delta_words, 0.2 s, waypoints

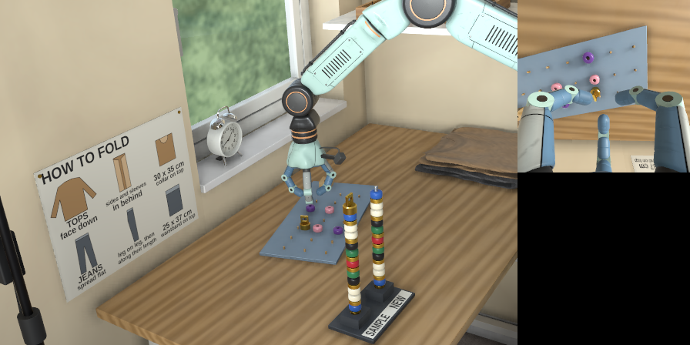R 50 708 1445, 1 100 -1, -91 0 -42, 36, tips 0 -26 132, 23 13 132, -23 13 132. Base. Camera 817, -4 40 92, 99 10 0

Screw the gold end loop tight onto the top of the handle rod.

R left 12 down 33 away 26 cw 3 close 1t500500500i500500500m500501500 B500500500
